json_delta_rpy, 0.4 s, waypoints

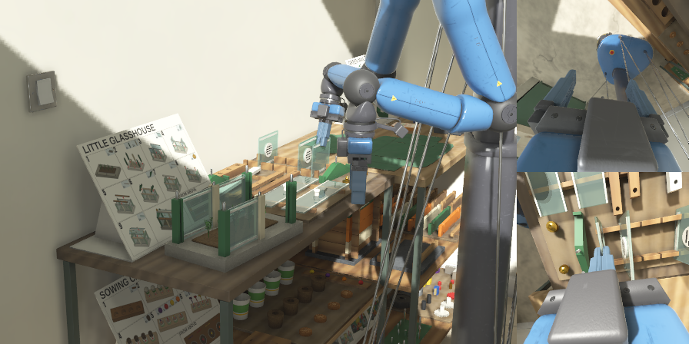R 285 -590 112, 17 30 -94, 91 -41 3, 3. L 211 251 216, 0 0 -100, 0 -100 0, 94. Base. Camera 301 1917 734, 7 -96 -28, -100 -7 1

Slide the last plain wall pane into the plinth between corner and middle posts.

{"right": {"position": {"x": 0.2, "y": -0.1, "z": 11.1}, "rotation": {"roll": 0.3, "pitch": 0.0, "yaw": 0.0}, "grip": 0.00}, "left": {"position": {"x": 0.1, "y": -0.6, "z": -0.2}, "rotation": {"roll": 0.1, "pitch": -0.5, "yaw": 0.1}}, "base": {"forward": 0.2, "left": -0.1, "turn_left": 0.0}}
